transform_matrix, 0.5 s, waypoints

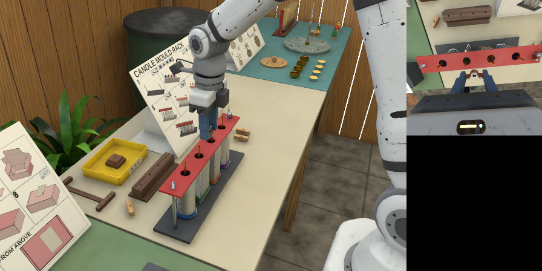R 516 -140 211, -1 -1 -100, 10 -100 1, 39. Base. Camera 150 509 686, 42 -72 -55, -86 -51 1
matrix: 0.995 0.097 -0.009 0.516 0.096 -0.995 -0.008 -0.140 -0.009 0.007 -1.000 0.211; gripper: 0.039
base: 0.000 0.000 0.000

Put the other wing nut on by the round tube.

matrix: 0.995 0.103 -0.010 0.516 0.103 -0.995 0.003 -0.017 -0.009 -0.004 -1.000 0.208; gripper: 0.029
